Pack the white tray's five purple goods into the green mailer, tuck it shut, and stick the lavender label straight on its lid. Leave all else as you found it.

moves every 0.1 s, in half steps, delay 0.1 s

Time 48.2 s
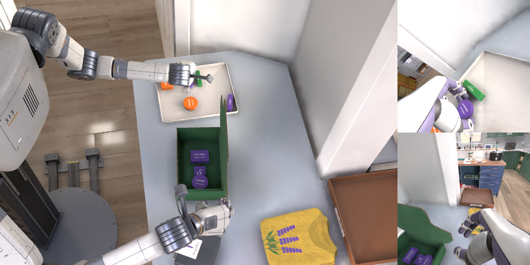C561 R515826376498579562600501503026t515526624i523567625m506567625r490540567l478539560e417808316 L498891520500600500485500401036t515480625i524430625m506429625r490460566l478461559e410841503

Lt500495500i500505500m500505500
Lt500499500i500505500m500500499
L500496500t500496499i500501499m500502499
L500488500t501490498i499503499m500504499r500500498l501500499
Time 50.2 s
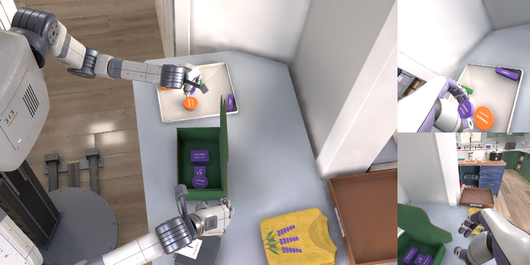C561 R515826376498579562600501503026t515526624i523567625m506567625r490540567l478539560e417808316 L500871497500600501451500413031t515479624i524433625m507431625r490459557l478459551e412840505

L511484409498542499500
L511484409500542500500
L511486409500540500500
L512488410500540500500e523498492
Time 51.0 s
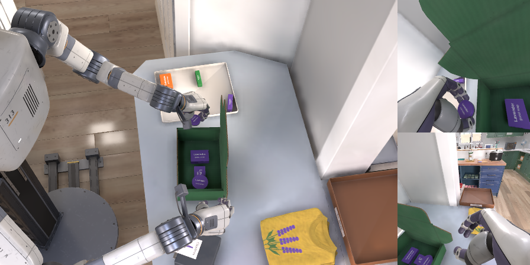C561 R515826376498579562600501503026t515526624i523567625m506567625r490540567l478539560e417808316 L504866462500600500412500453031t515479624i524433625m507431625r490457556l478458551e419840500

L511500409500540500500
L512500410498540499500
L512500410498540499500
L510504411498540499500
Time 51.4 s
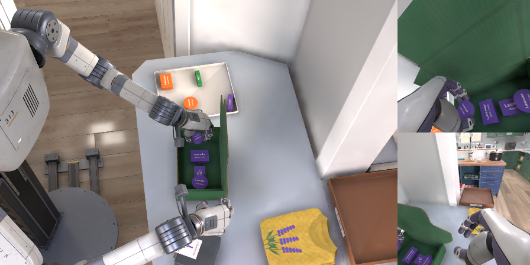C561 R515826376498579562600501503026t515526624i523567625m506567625r490540567l478539560e417808316 L507866445500600500403500478031t515478624i523433625m507431625r490457556l478458551e424840495

L509510419500536500500t501487497i500506498m499507498e529494482
L506534442500526500500t501485497i500507498m499508498
L505562467500516500500
L501586487
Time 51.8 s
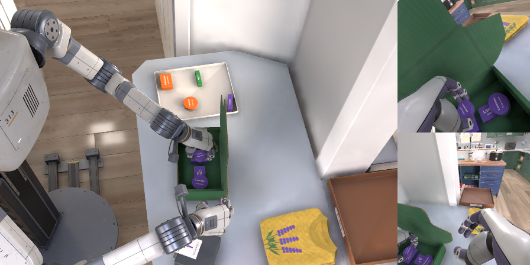C561 R515826376498579562600501503026t515526624i523567625m506567625r490540567l478539560e417808316 L508872432500600501400500497031t515478624i524433625m506431625r490457556l478458551e427840492

L499590497
L500574500
L500548500t501489498i499505499m500506498
L500524500t500496500i500502500m500502500
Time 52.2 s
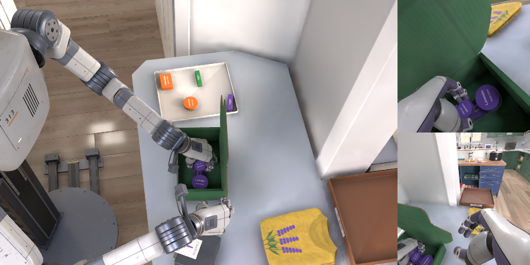C561 R515826376498579562600501503026t515526624i523567625m506567625r490540567l478539560e417808316 L508887432500600500400500498031t515478624i524433625m506431625r490457556l478458551e424841490

Lt500501500i500499500m500499500
Lt500503500i500497500m500497500
Lt500505500i500495500m500495500
Lt500506500i500491500m500492500r500502503l500500503
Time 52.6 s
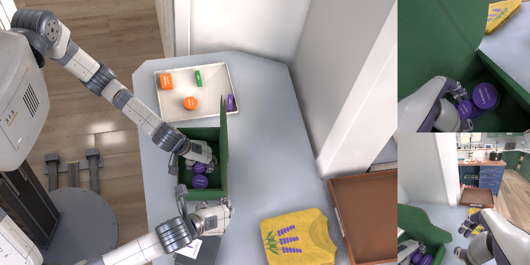C561 R515826376498579562600501503026t515526624i523567625m506567625r490540567l478539560e417808316 L508888432500600500400500498037t515482625i524430625m506428626r490457556l478458551e424841490

Lt500503500m500494500r500502507l500501503
Li499495500r500500505l501502506
Lt500499500r500500502l500501504
Lr500500502
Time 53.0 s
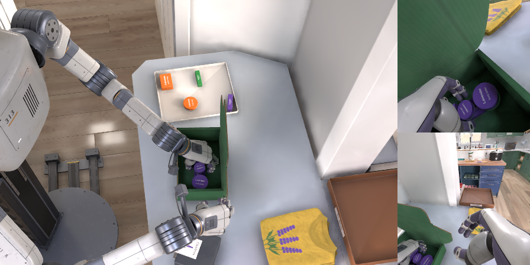C561 R515826376498579562600501503026t515526624i523567625m506567625r490540567l478539560e417808316 L508888432500600500400500498047t515485625i524423625m506422626r490458562l479460556e424841490

Ll500500502
hold
Lr500500502
Ll500500501
Lr500500502
Lr500501501
Lr500501501l501501501
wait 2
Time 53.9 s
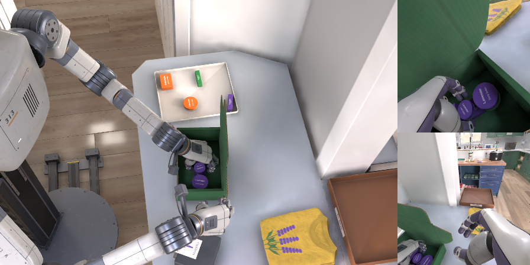C561 R515826376498579562600501503026t515526624i523567625m506567625r490540567l478539560e417808316 L508888432500600500400500498047t515484625i524423625m506422626r490460566l479461560e424841490

hold
L499498497
hold
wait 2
L500470500
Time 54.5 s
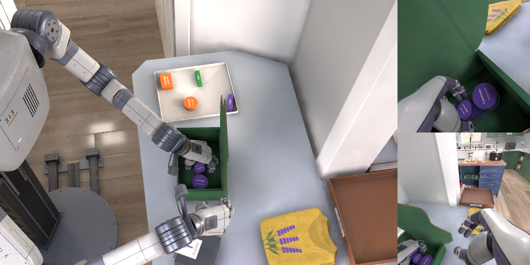C561 R515826376498579562600501503026t515526624i523567625m506567625r490540567l478539560e417808316 L508887432500600500400500498047t515484625i524423625m506422626r490460566l479461560e424841490

L502438501
L501408503
L498404510t500494500i500505500m500506500e524486516
L498422536499502502500
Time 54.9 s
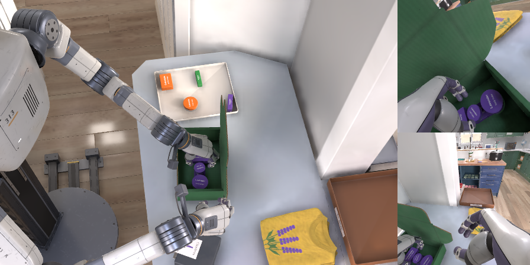C561 R515826376498579562600501503026t515526624i523567625m506567625r490540567l478539560e417808316 L508873432500600500400500497045t515483625i523423625m506423626r490460566l479461560e426840492

L498450568i500505500m500506500
L496478595499504502500t500499499i500501500m500501499
L495492610500504500500t501495499i500502500m500503499l500500499
L492500615500504500500t500497500i500503500l500499500
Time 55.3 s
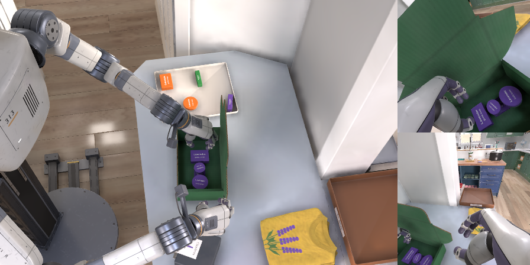C561 R515826376498579562600501503026t515526624i523567625m506567625r490540567l478539560e417808316 L507866448500600500400500500034t515478624i523428625m506429625r490460566l479461560e424836505

L492500615500504500500t500496500i500502500l500500499
L494500616t501492498i500505499m500505499r500500497l500500498
L497500613500504500500t500498500i500501500m500501500r499500500l500501500
L507504606t500503501m501499501r500500501l500500501
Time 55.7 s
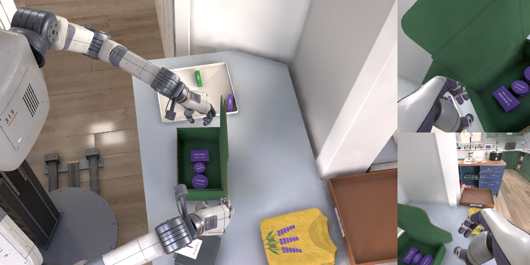C561 R515826376498579562600501503026t515526624i523567625m506567625r490540567l478539560e417808316 L506866471500600500400500502023t516471623i523432625m506433624r490460564l479461558e416829522

L521508599500504500500t499505501i500498501e486454561
L539514585
L558518571500504500500
L577526555
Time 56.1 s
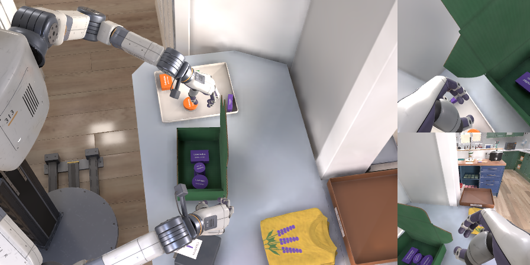C561 R515826376498579562600501503026t515526624i523567625m506567625r490540567l478539560e417808316 L513868488500600499400500505030t515476624i524430626m507431625r490460566l479461560e417822531

L594530544501504498500
L604532537
L599530533501504498500
L565520520
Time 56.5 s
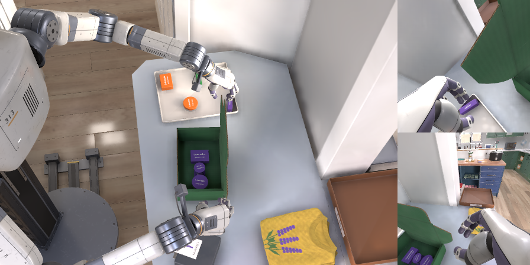C561 R515826376498579562600501503026t515526624i523567625m506567625r490540567l478539560e417808316 L532874496500600499400500507030t515476624i524430626m507431625r490460566l479461560e429821526

L527510507
hold
hold
hold
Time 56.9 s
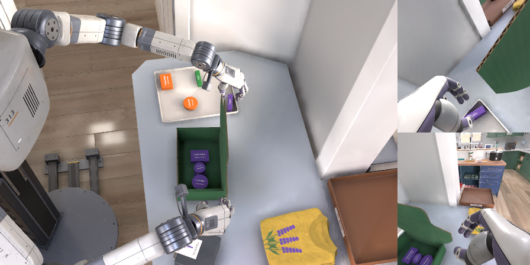C561 R515826376498579562600501503026t515526624i523567625m506567625r490540567l478539560e417808316 L535875497500600500400500508030t515476624i524430626m507431625r490460566l479461560e432821524

hold
hold
hold
L500500500
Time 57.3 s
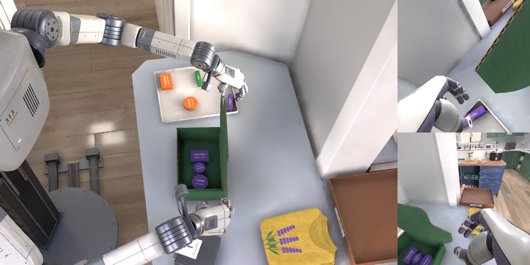C561 R515826376498579562600501503026t515526624i523567625m506567625r490540567l478539560e417808316 L535876497500600500400500508030t515476624i524430626m507431625r490460566l479461560e432821524

hold
hold
hold
L500528504t500501500i500499500m500499500
L500554506
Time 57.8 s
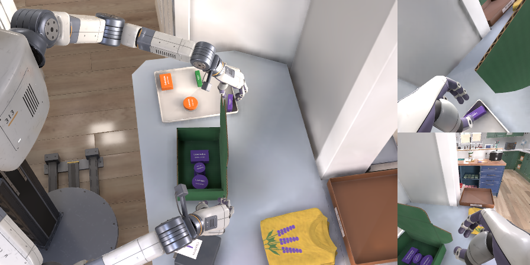C561 R515826376498579562600501503026t515526624i523567625m506567625r490540567l478539560e417808316 L535876497501600500400501508030t515476624i524430626m507431625r490460566l479461560e432821523

L497568507
L498558506t500495501i500506500m500506500
L499542504
L500528500t500495500i500507500
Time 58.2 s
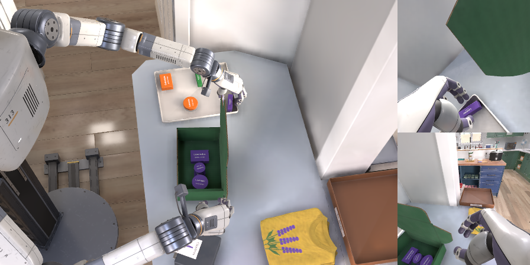C561 R515826376498579562600501503026t515526624i523567625m506567625r490540567l478539560e417808316 L535887498500600500400500508027t515475625i524432626m507433626r490460566l479461560e432824520

L500514500t500494500i500507500m500506500
L500506500t500494500i500506500m500506500
L499506502t500495500i500507500m500505500
L500506500t500498499i500502499m499501499
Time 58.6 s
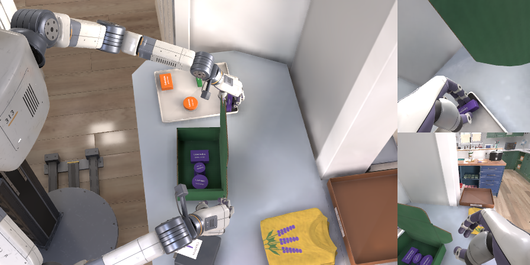C561 R515826376498579562600501503026t515526624i523567625m506567625r490540567l478539560e417808316 L535890498501600500400501508014t515469625i524440626m507439626r490460566l479461560e432825519

L500508500t501492497i499504498m499503498r500500499l500500499
L498510499501502503500t501486495i499506497m499505497r500500497l501500497
Lt502484495i499508497m500507497
Lm500506498r500500497
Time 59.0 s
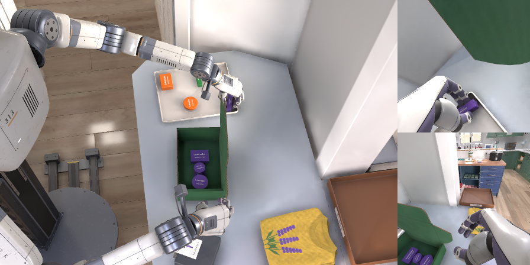C561 R515826376498579562600501503026t515526624i523567625m506567625r490540567l478539560e417808316 L535890498500600500400500508012t515468624i524441625m506440625r490460564l479461558e432825519

Lr500500497l501500497
Lt501485496
L500500500r500500497
L499492502r500500497l500500498
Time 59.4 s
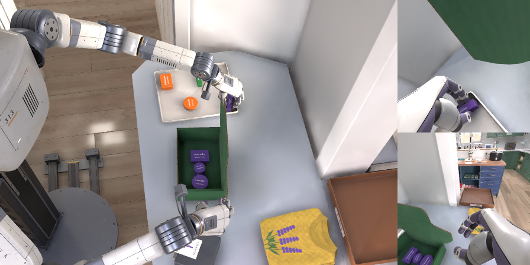C561 R515826376498579562600501503026t515526624i523567625m506567625r490540567l478539560e417808316 L535890498500600500400500508011t515467624i524441625m506440625r491460561l480461555e433825519

L500470500
L500444500
L500428500r499499498l500499499
L500428500
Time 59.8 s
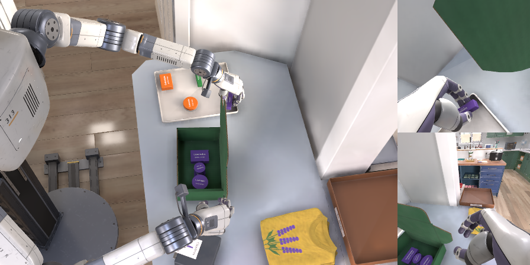C561 R515826376498579562600501503026t515526624i523567625m506567625r490540567l478539560e417808316 L535883498500600500400500508011t515467624i524441625m506440625r491460559l479461553e432822522

L500452500
L500480500r500499499l500499499
hold
hold
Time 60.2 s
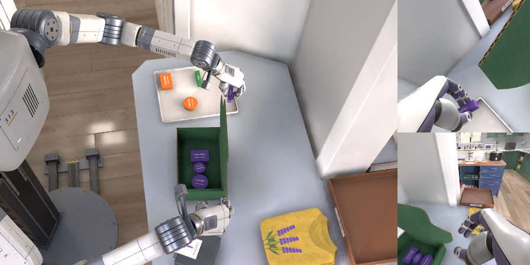C561 R515826376498579562600501503026t515526624i523567625m506567625r490540567l478539560e417808316 L535876498500600500400500508011t515467624i524441625m506440625r490459557l479459552e432821524

Lt502485495r500498499l500499499
L478492491500498500500
L439480475500496500500
L405470462500496500500
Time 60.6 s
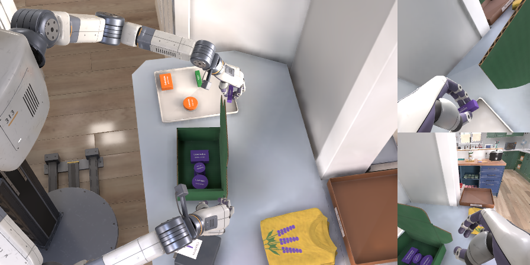C561 R515826376498579562600501503026t515526624i523567625m506567625r490540567l478539560e417808316 L532875497500600500400500508011t515467624i524441625m506440625r490457556l478458551e428821526

L393466455500496500500
L402468450500496500500
L418474437500494500500
L441482422
